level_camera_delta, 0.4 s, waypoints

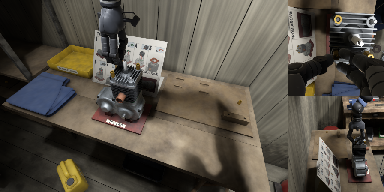R -97 301 471, -1 100 0, -35 -1 -94, 6, tips 0 -16 177, 15 15 179, -15 12 178. Base. Camera 605, 0 74 68, 100 0 0

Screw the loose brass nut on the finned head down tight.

R502501503500539500495t500505498i500497498m500495499
